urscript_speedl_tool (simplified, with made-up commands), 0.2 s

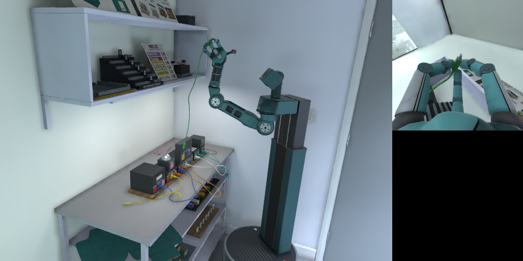R 73 7 1561, -47 -51 -72, -46 -55 70, 13, tips 0 -16 152, 12 7 151, -13 8 152. Base. Camera 1671, 1 30 95, 100 -4 0

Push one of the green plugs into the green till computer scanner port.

speedl(in_tool([0.006, 0.118, -0.126, -0.30, -0.18, 0.15]), a=5)
rq_move(255)
set_thumb([0.000, 0.000, 0.000])
set_index([0.000, 0.000, 0.000])
set_middle([0.000, 0.000, 0.000])
set_base([0.000, 0.000, 0.00])
